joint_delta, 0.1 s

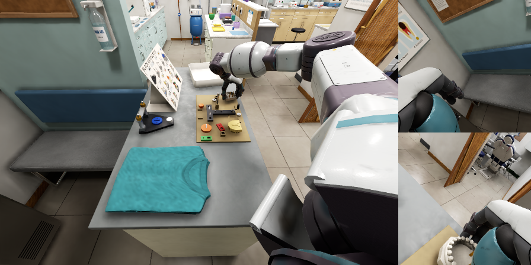R joints 116 74 -114 74 65 -89 123, 603 -820 41, 1 1 -100, -48 -88 -2, 68, tips 21 13 153, 33 102 155, 9 101 154. L joints 106 39 -45 106 61 -111 49, 721 175 467, 1 0 -100, -100 0 -1, 119, tips 22 14 152, 30 -130 154, 6 -130 154. Torso joints 485. Base. Head -47 45. Camera 168 -59 571, 48 -51 -71, -73 -68 0

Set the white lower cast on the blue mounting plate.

R487483505476521479540486t501523498i499489499m500489498 L500500501501501500501500 B500500500
